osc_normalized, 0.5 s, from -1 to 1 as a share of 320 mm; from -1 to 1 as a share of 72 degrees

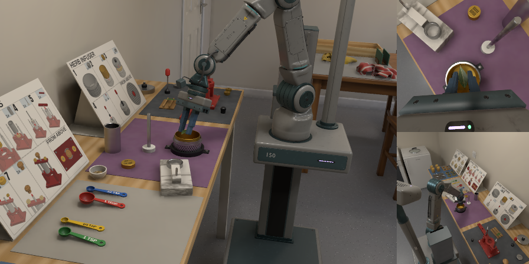R 323 -361 78, 34 -20 -92, -49 -87 1, 22. Base. Camera 1668 -102 651, -91 -14 -39, -17 98 4

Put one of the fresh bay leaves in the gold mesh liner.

[0.004, -0.002, -0.153, 0.000, 0.000, 0.000, 0.66, 0.000, 0.000, 0.000]
